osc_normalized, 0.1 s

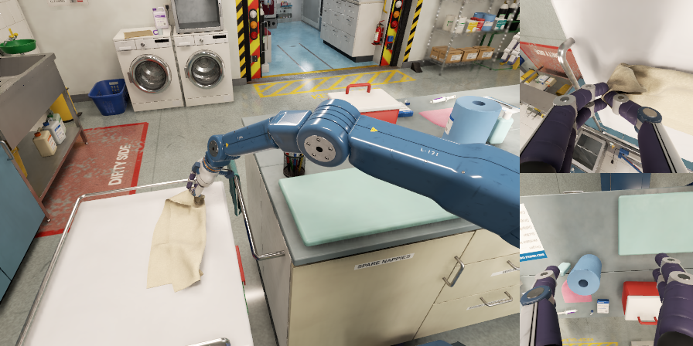R 547 -225 423, 0 0 -100, 0 100 0, 126, tips 0 -75 146, 12 74 147, -12 74 147. L 628 748 81, 38 47 -80, -92 14 -36, 0, tips 0 6 146, 12 -6 147, -12 -5 146. Camera -136 678 676, 79 -15 -59, -21 -98 -3

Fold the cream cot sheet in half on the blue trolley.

[0.000, 0.000, 0.000, 0.000, 0.000, 0.000, -1.00, 0.000, 0.000, 0.000, 0.000, 0.000, 0.000, 0.000, 0.000, 0.000, 0.005, -0.002, -0.006, -0.008, -0.024, 0.003, 0.99, 0.000, 0.119, 0.044, 0.000, -0.100, 0.031, 0.000, -0.094, 0.031]
